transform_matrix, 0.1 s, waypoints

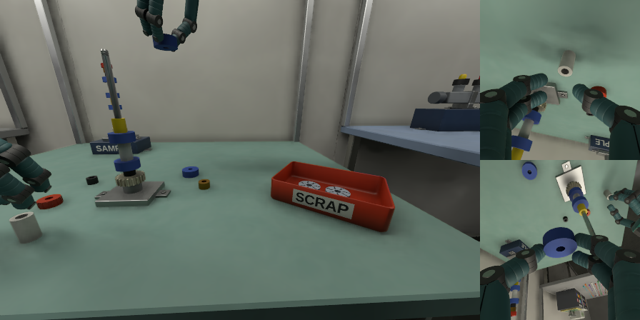R 552 -20 279, 18 44 -88, -83 55 10, 30, tips 0 -25 145, 12 24 147, -12 22 146. L 444 167 65, 34 -36 -87, 43 88 -19, 29, tips 0 23 145, 12 -22 147, -12 -23 146. Base. Head -19 18. Camera 183 -30 165, 90 -31 -30, -32 -95 0
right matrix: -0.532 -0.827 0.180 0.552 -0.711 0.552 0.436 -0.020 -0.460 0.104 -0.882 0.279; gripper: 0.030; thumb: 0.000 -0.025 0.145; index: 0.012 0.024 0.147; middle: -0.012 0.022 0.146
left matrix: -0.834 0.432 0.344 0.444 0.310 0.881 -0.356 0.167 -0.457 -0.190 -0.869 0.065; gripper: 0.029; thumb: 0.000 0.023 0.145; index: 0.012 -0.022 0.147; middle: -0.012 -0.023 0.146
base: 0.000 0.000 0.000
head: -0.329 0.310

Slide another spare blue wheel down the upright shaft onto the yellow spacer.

right matrix: -0.520 -0.837 0.173 0.541 -0.720 0.538 0.439 0.028 -0.460 0.104 -0.882 0.291; gripper: 0.014; thumb: 0.000 -0.022 0.145; index: 0.012 0.019 0.146
left matrix: -0.833 0.433 0.344 0.445 0.310 0.881 -0.357 0.168 -0.458 -0.191 -0.868 0.066
base: 0.000 0.000 -0.001
head: -0.326 0.309
